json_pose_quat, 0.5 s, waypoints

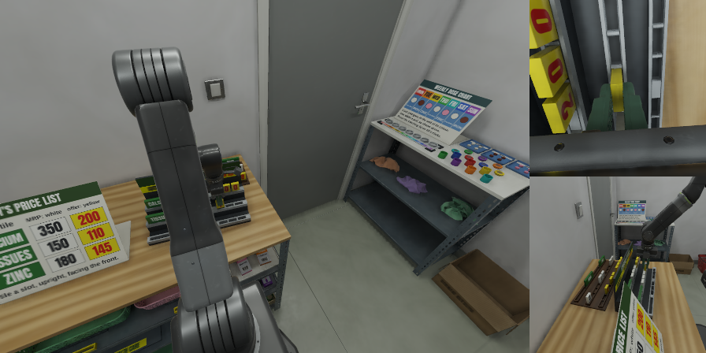R 508 -101 94, 0 0 -100, -99 13 0, 11. Base. Camera -91 -34 733, 68 -31 -66, -41 -91 0
{"arm": {"position": [0.508, -0.101, 0.094], "rotation": [0.001, -0.660, 0.752, 0.000], "gripper": 0.011}, "base": [0.000, 0.000, 0.000]}

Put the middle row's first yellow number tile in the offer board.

{"arm": {"position": [0.507, -0.102, 0.090], "rotation": [0.002, -0.659, 0.752, 0.000], "gripper": 0.026}}
